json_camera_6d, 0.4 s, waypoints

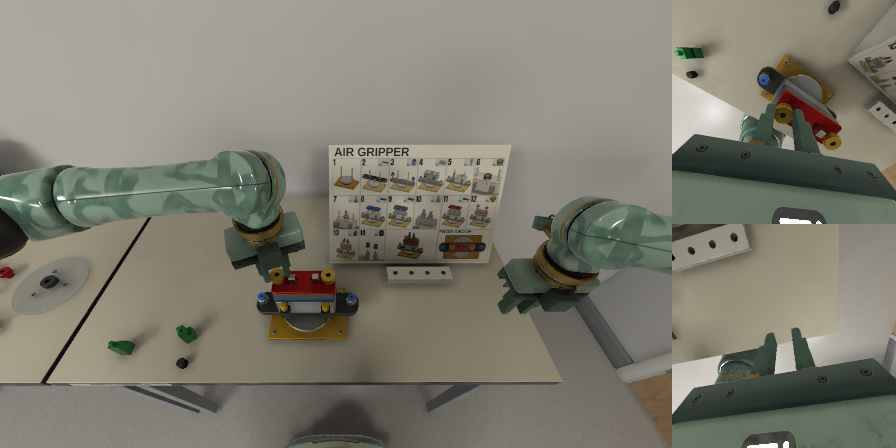R 321 148 475, 0 67 74, 100 -1 1, 23. L -109 87 480, 0 66 75, 93 -27 24, 25. Base. Head 0 48. Camera 594, 0 -67 -74
{"right": {"position": [0.321, 0.148, 0.475], "rotation": [-0.008, -0.744, 0.668, 1.000, -0.006, 0.005], "gripper": 0.023}, "left": {"position": [-0.109, 0.087, 0.480], "rotation": [-0.363, -0.702, 0.612, 0.932, -0.272, 0.241], "gripper": 0.025}, "base": [0.000, 0.000, 0.000], "head": [-0.001, 0.837]}

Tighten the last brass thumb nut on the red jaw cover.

{"right": {"position": [0.321, 0.149, 0.474], "rotation": [-0.006, -0.744, 0.668, 1.000, -0.003, 0.006], "gripper": 0.023}, "left": {"position": [-0.108, 0.090, 0.477], "rotation": [0.515, -0.637, 0.574, 0.857, 0.379, -0.348], "gripper": 0.000}, "base": [0.000, 0.000, 0.000], "head": [-0.001, 0.837]}
